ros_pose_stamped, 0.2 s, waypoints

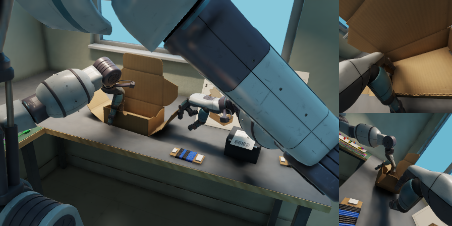R 560 -210 86, 16 46 -87, 30 82 49, 21, tips 21 29 154, 23 87 154, 9 54 93. L 590 115 29, -9 5 -99, -96 -27 8, 112, tips 15 20 149, 30 -121 154, 5 -102 153. Base. Camera -349 -413 575, 86 26 -44, 31 -95 5
right_pose: {position: {x: 0.5599, y: -0.2104, z: 0.0862}, orientation: {x: 0.167, y: 0.953, z: 0.250, w: 0.042}}
right_gripper: {position: 0.0212}
right_thumb: {thumb_x: 0.0213, thumb_y: 0.0288, thumb_z: 0.1537}
right_index: {index_x: 0.0228, index_y: 0.0866, index_z: 0.1544}
right_middle: {middle_x: 0.0087, middle_y: 0.0542, middle_z: 0.0932}
left_pose: {position: {x: 0.5903, y: 0.1152, z: 0.0294}, orientation: {x: 0.796, y: -0.602, z: -0.054, w: 0.007}}
left_gripper: {position: 0.1115}
left_thumb: {thumb_x: 0.0148, thumb_y: 0.0202, thumb_z: 0.1487}
left_index: {index_x: 0.0300, index_y: -0.1209, index_z: 0.1537}
left_middle: {middle_x: 0.0052, middle_y: -0.1025, middle_z: 0.1535}
base: {forward: 0.0000, left: 0.0000, turn_left: 0.000}

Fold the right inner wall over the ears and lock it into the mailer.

right_pose: {position: {x: 0.5683, y: -0.1739, z: 0.0835}, orientation: {x: 0.154, y: 0.953, z: 0.258, w: 0.039}}
right_gripper: {position: 0.0216}
right_thumb: {thumb_x: 0.0216, thumb_y: 0.0287, thumb_z: 0.1539}
right_index: {index_x: 0.0226, index_y: 0.0869, index_z: 0.1544}
right_middle: {middle_x: 0.0086, middle_y: 0.0549, middle_z: 0.0930}
left_pose: {position: {x: 0.5901, y: 0.1179, z: 0.0142}, orientation: {x: 0.803, y: -0.592, z: -0.069, w: 0.010}}
left_gripper: {position: 0.1085}
left_thumb: {thumb_x: 0.0170, thumb_y: 0.0172, thumb_z: 0.1500}
left_index: {index_x: 0.0230, index_y: -0.1289, index_z: 0.1513}
left_middle: {middle_x: 0.0075, middle_y: -0.0939, middle_z: 0.1531}
